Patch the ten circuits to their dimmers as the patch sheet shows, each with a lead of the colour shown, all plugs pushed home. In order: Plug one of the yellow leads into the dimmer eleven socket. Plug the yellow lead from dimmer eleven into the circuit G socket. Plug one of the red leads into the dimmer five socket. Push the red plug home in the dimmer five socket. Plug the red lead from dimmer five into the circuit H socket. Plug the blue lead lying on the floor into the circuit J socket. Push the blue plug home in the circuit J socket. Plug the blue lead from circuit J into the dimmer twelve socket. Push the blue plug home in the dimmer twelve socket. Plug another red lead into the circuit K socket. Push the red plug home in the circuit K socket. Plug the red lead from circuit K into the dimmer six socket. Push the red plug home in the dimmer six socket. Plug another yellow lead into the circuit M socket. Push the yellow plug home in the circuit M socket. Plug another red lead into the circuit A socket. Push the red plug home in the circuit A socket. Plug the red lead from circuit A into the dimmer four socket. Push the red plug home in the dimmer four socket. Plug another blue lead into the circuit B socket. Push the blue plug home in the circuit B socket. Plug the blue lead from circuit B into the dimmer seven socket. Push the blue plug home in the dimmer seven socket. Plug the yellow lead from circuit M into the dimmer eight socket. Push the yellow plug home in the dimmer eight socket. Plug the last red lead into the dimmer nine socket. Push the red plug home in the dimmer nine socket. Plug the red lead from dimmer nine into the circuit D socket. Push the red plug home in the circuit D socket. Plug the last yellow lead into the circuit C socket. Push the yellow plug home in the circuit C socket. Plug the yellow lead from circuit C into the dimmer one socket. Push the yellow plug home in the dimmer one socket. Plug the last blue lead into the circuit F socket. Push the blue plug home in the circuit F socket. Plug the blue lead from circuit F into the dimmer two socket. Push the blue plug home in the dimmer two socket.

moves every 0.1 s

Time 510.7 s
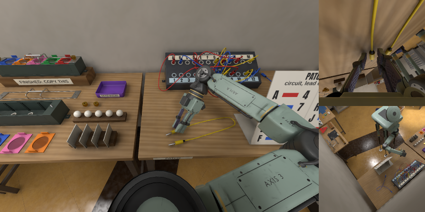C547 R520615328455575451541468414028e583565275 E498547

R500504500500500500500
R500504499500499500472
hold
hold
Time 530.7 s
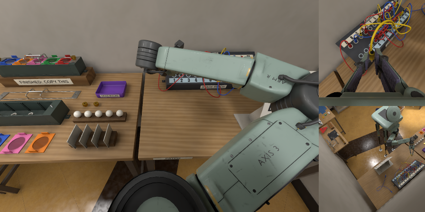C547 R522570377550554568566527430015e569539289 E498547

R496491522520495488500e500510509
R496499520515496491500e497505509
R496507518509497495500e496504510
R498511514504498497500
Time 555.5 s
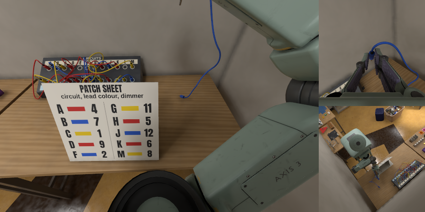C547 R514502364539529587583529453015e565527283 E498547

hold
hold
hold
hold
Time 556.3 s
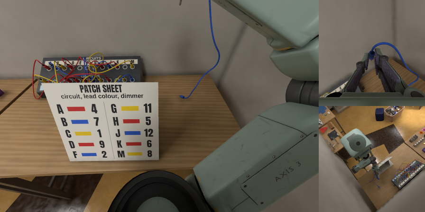C547 R514502364539529587583529453015e565527283 E498547

B500504500
B500507500
B499510500
B499512500
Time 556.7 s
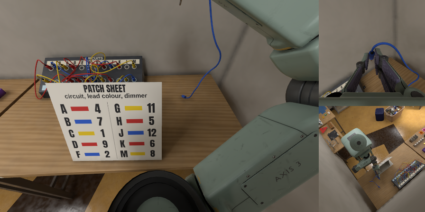C547 R514502364539529587583529453015e566527283 E498547

B499514500
B499517501
B499519501
B499521500
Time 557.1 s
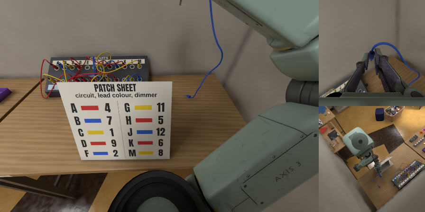C547 R514502364539529587583529453015e566527283 E498547

B499523500
B498526500
B498528501
B498530501
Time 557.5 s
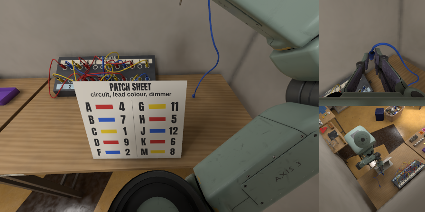C547 R514502364539529587583529453015e567527283 E498547

B498531500
B498532500
B498535501
B498537501
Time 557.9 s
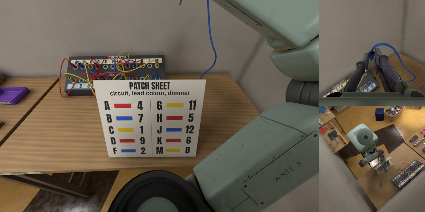C547 R514502364539529587583529453015e567527283 E498547

B498538501
B498540500
B498540500
B498541501
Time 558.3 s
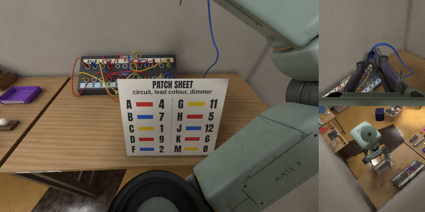C547 R514502364539529587583529453015e567527283 E498547

B498542501
B497544501
B497545501
B497545501
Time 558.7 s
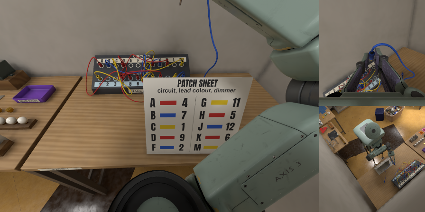C547 R514502364539529587583529453015e565527283 E498547

B498545500
B498545500
B497545501
B497545501
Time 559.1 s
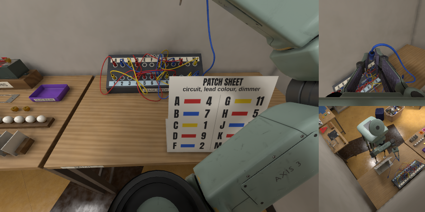C547 R514502364539529587583529453015e565527283 E498547

B497544501
B497545501
B498544501
B498544500
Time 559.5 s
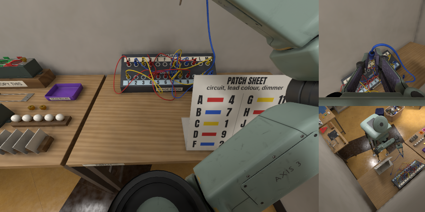C547 R514502364539529587583529453015e567527283 E498547

B498544500
B497542501
B497541501
B498540501
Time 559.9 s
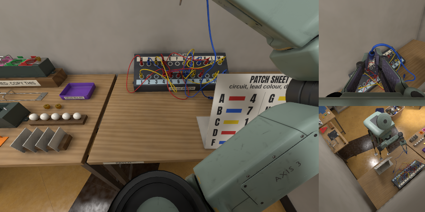C547 R514502364539529587583529453015e565527283 E498547

B498539500
B498538500
B498536501
B498535501
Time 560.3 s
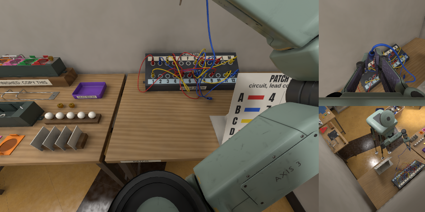C547 R514502364539529587583529453015e565527283 E498547

R500500500 B498533501
B498531500
B498529500
B498527500
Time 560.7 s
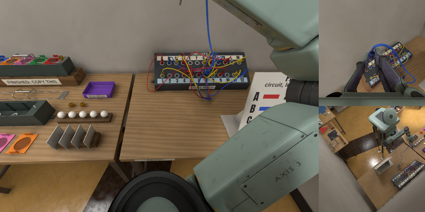C547 R514502364539529587583529453015e565527283 E498547

B499526501
B499523501
B499520500
B499518500
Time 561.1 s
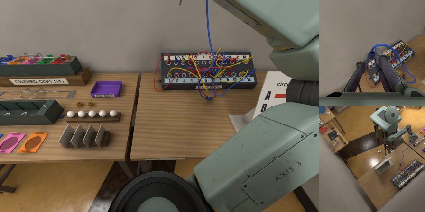C547 R514502364539529587583529453015e565527283 E498547

B499516500
B499513500
B499511500
B499509500
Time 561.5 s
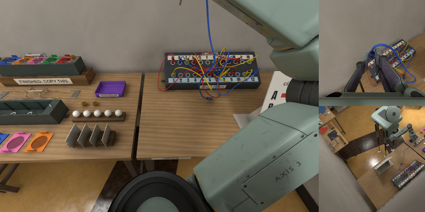C547 R514502364539529587583529453015e565527283 E498547

B500506500
B500504501
hold
hold
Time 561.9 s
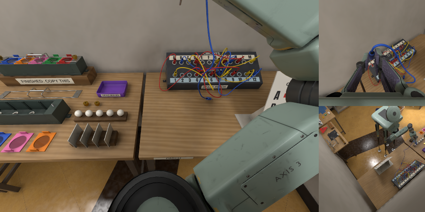C547 R514502364539529587583529453015e565527283 E498547

hold
hold
hold
hold
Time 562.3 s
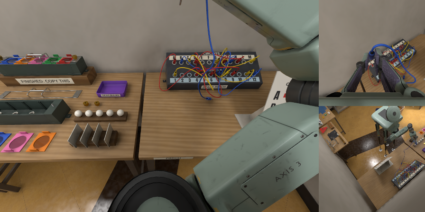C547 R514502364539529587583529453015e565527283 E498547

hold
R496500498500498501500
R492501496501496501500
R484503493502492503500
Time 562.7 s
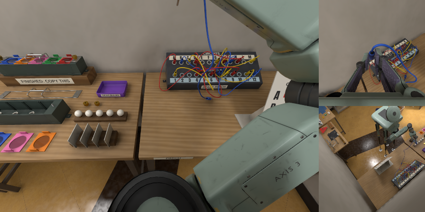C547 R512502362535529589585531457015e565528283 E498547

R477507491501489505500
R470519489500491505500
R467531489499496504500
R475543494499504502500
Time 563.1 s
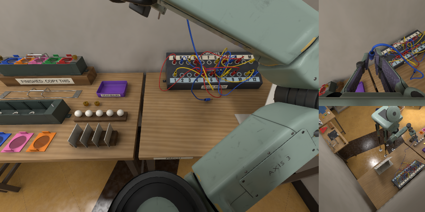C547 R500510358523530592587536466015e566531287 E498547

R489551501500511502500
R503552508503513505500
R513550513506513507500
R521547517509511506500
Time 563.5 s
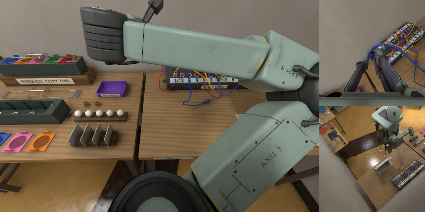C547 R501535362540526588575546453015e564532290 E498547

R527545521510509503500
R531540524507506499500
R534537526502504495500
R535533527495500491500
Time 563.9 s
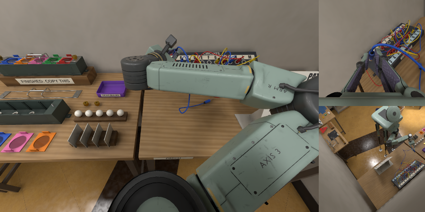C547 R515553373548518586573546450015e570540288 E498547

R535530527489496488500
R533527527489494489500
R530525528492493492500
R522522524494495497500e509511489
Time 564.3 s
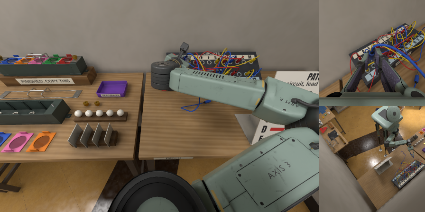C547 R529565385544524587582529451015e576545280 E498547

R515519518495498500500e504507497
R508514513496499502500
R503510509498499502500
R501506504
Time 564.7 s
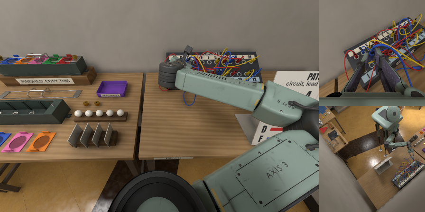C547 R532571390542529586582528451015e577549280 E498547

R500502502499500501500
hold
R500500500
hold
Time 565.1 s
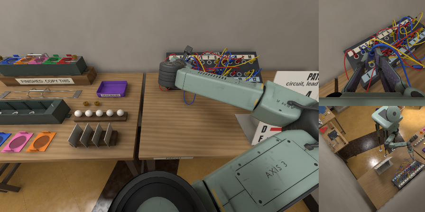C547 R532571390541530586582529451015e577549281 E498547

hold
hold
hold
hold
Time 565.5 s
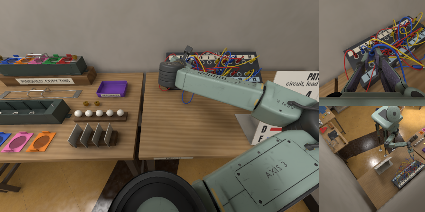C547 R532571390541530586582529451015e577549281 E498547

hold
hold
hold
hold
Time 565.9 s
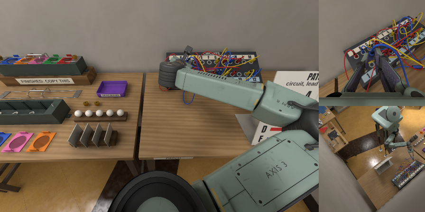C547 R532571390541530586582529451015e577549281 E498547

hold
hold
hold
R498497497501499499500
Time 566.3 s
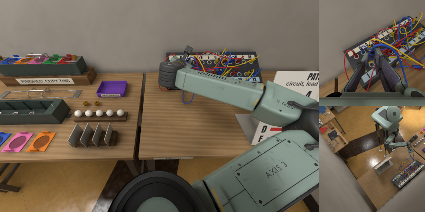C547 R532571390541529586582529451015e577549281 E498547

R495492493501499498500
R490485488501498497500
R485479483501497497500
R478473476497495498500
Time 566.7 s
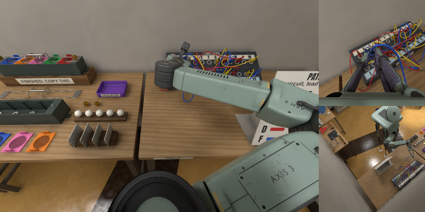C547 R528565385540527588585526454015e577546278 E498547

R472469472493492499500e501494492
R469467470492489500500e502499493
R469466470493487501500
R468465471496487502500
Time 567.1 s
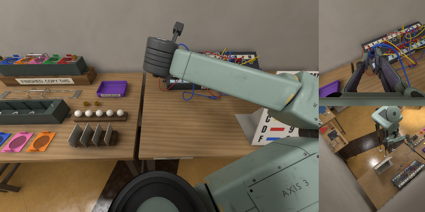C547 R515551372526536590591522465015e577543274 E498547

R467463472499488503500
R468461473502489504500
R468459473504489505500
R471459476507488504500
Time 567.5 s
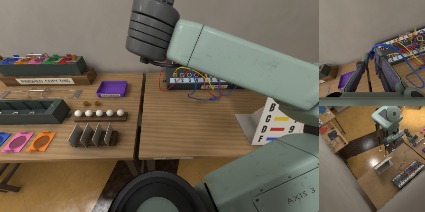C547 R499532359506534594594529484015e576540273 E498547

R472456478509488503500
R474454480510488502500
R476452481510487500500
R481450484509487501500
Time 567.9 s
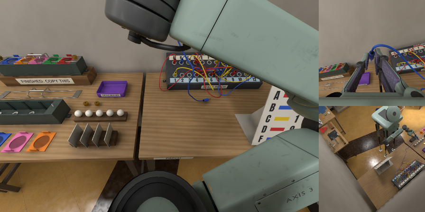C547 R489514351490522597595531503015e576539274 E498547

R485448488508488502500
R489449491510490503500
R493452494511493505500
R497460497510496505500
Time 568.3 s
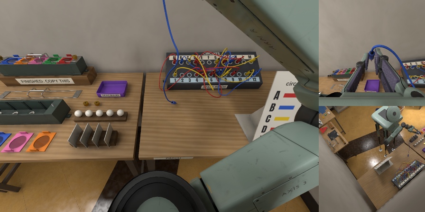C547 R484490346474506596591534523015e574538278 E498547

R500469499508499504500
R501479500506500502500
R501485501504500501500
R501492501
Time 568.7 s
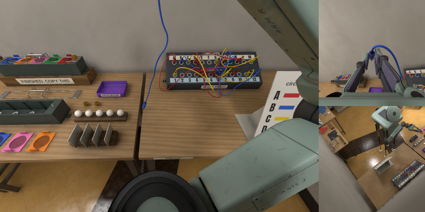C547 R484481346474498596590534525015e573536279 E498547

R501497500501501500500
R500499500
R500500500501500500500
hold
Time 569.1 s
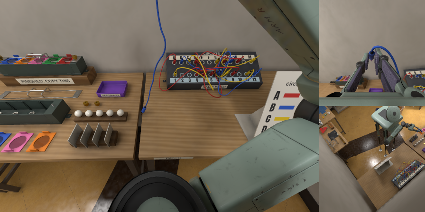C547 R484481346474497597591534525015e572536279 E498547

hold
hold
hold
hold
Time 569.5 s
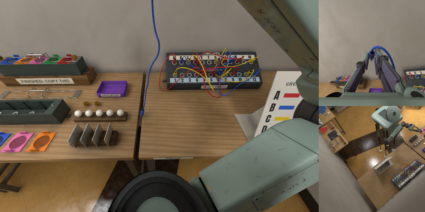C547 R484481346474497597591534526015e573536279 E498547

hold
hold
hold
hold
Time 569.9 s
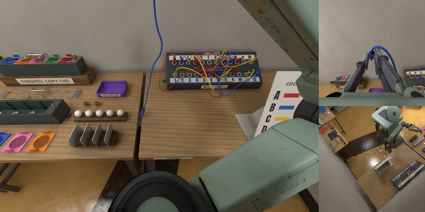C547 R484481346474497597591534526015e573536279 E498547

hold
hold
hold
R505499499500501501500
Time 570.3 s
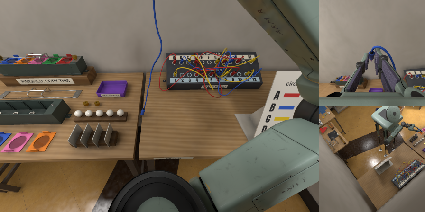C547 R484481346474497597590534525015e573536279 E498547

R511498497500503501500
R520499496499506502500
R529503495498509504500
R535511496495514505500
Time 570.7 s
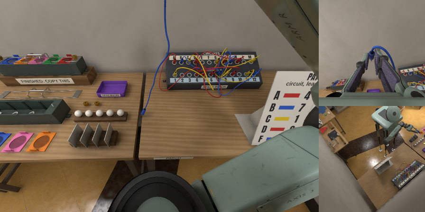C547 R492481345482497598591538517015e575537274 E498547

R538520499492518505500
R535526503490519505500
R533530507489520506500
R532532511490520506500e497495503
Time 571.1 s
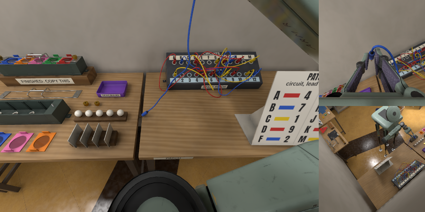C547 R510494346514512598587547482015e576535266 E498547

R532534514491521506500e497498509
R531536518494520505500e498498502
R533537520498520505500
R534536522502518505500
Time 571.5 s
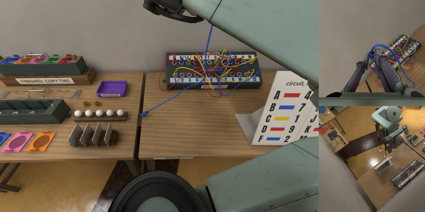C547 R523507353537520591575551458015e575534267 E498547

R533536525505517505500
R533535527507514504500
R533534529508512503500
R535533531507509502500
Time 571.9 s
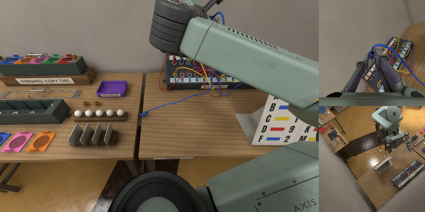C547 R540525366557514581559561447015e577539268 E498547

R534532533506506501500
R534531535503502499500
R534530537498499497500e507519500
R534527536492496495500e506512495
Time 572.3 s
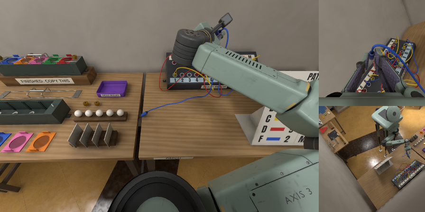C547 R555538381560512579559560446015e580548269 E498547

R532525535487493493500e504507494
R531524535484492492500
R528523535483491491500
R524522535485491493500
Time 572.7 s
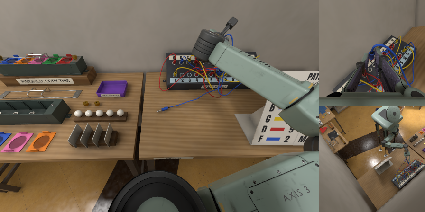C547 R569549396554524581571538441015e581549269 E498547

R522523534488492495500
R515522528493494498500e499507511
R510520522497497500500e499508511
R504515515499498501500e499508510
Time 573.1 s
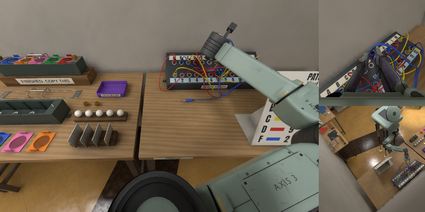C547 R576557406549531581575532442015e580552274 E498547

R501510509500498502500e500507506
R499506505
R500503502
hold
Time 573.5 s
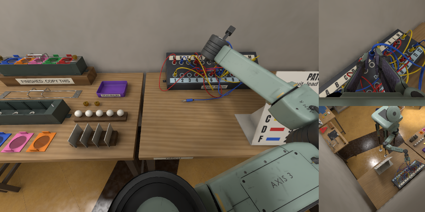C547 R576561409547531582576533444015e581554276 E498547

hold
hold
R500503503
R500507505
R500512508499501499500
